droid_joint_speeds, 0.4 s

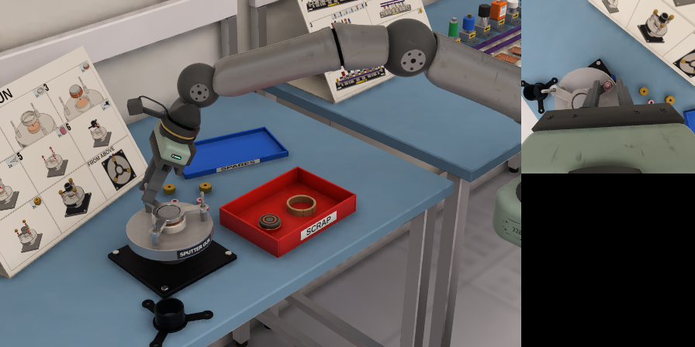R joints 33 56 -7 48 11 48 -11, 694 -459 980, 41 -24 -88, -50 -87 0, 29. Torso joints 494. Base. Camera 1445 669 1810, -58 -63 -51, -73 68 -2

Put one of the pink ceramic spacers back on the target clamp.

[0.00, -0.02, 0.00, -0.03, 0.00, 0.05, 0.01, 0.73, 0.000, 0.000, 0.000, 0.000]
